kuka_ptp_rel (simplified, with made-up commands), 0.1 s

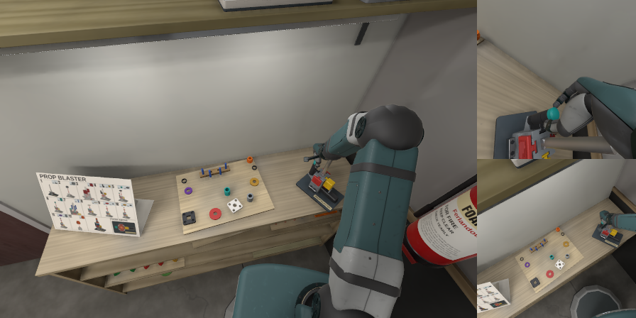R joints 6 48 101 -6 -13, 663 -55 169, 0 -14 -99, 100 8 -1, 18, tips 14 24 124, 15 69 125, 7 44 63. Torso joints 781. Base. Head 11 51. Camera 15 187 927, 61 12 -78, 19 -98 0

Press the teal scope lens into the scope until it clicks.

GRIP(18.6)
SET_middle({middle_x 0.0, middle_y -1.0, middle_z 2.2})
